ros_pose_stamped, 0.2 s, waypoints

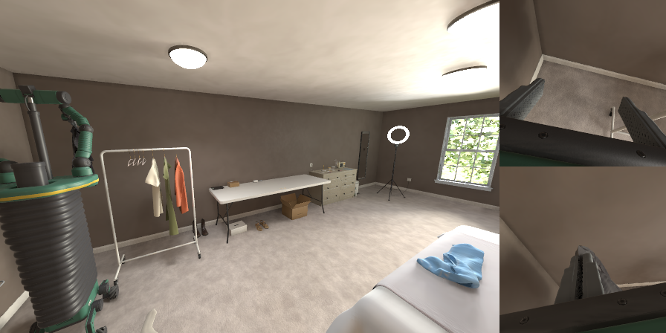R 578 -28 1074, 82 9 -57, 12 -99 1, 4. L 456 218 361, 71 0 -71, 0 -100 0, 109. Base. Camera -1810 -790 916, 87 -46 -17, -47 -88 -2
right_pose: {position: {x: 0.5776, y: -0.0280, z: 1.0735}, orientation: {x: -0.884, y: -0.052, z: -0.464, w: 0.025}}
right_gripper: {position: 0.0044}
left_pose: {position: {x: 0.4558, y: 0.2182, z: 0.3615}, orientation: {x: 0.924, y: 0.000, z: 0.382, w: 0.002}}
left_gripper: {position: 0.1085}
base: {forward: 0.0000, left: 0.0000, turn_left: 0.000}

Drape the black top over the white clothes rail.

right_pose: {position: {x: 0.5734, y: -0.0298, z: 1.0754}, orientation: {x: -0.883, y: -0.052, z: -0.467, w: 0.025}}
right_gripper: {position: 0.0040}
left_pose: {position: {x: 0.4534, y: 0.2172, z: 0.3627}, orientation: {x: 0.924, y: 0.000, z: 0.384, w: 0.001}}
base: {forward: 0.0019, left: 0.0013, turn_left: -0.001}
